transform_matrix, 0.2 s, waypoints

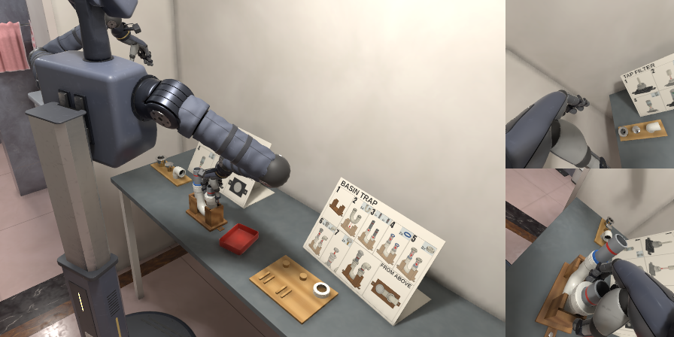R 364 -145 136, 0 -1 -100, 43 90 -1, 62, tips 15 8 124, 24 85 125, 6 86 125, -10 41 65, -21 39 60. L 484 272 546, 0 0 -100, -100 0 0, 96, tips 15 12 123, 21 -106 124, 4 -106 125, -13 -107 122, -28 -104 102. Base. Camera -703 -885 1001, 77 41 -50, 48 -87 3
right matrix: -0.904 0.428 0.003 0.364 0.428 0.904 -0.009 -0.145 -0.006 -0.007 -1.000 0.136; gripper: 0.062; thumb: 0.015 0.008 0.124; index: 0.024 0.085 0.125; middle: 0.006 0.086 0.125; ring: -0.010 0.041 0.065; little: -0.021 0.039 0.060
left matrix: 0.000 -1.000 0.000 0.484 -1.000 0.000 0.001 0.272 -0.001 0.000 -1.000 0.546; gripper: 0.096; thumb: 0.015 0.012 0.123; index: 0.021 -0.106 0.124; middle: 0.004 -0.106 0.125; ring: -0.013 -0.107 0.122; little: -0.028 -0.104 0.102
base: 0.000 0.000 0.000

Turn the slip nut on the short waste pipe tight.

right matrix: -0.993 0.116 0.000 0.365 0.116 0.993 -0.008 -0.145 -0.001 -0.008 -1.000 0.136; middle: 0.006 0.086 0.126; ring: -0.010 0.041 0.066
left matrix: 0.000 -1.000 0.000 0.484 -1.000 0.000 0.000 0.273 0.000 0.000 -1.000 0.545
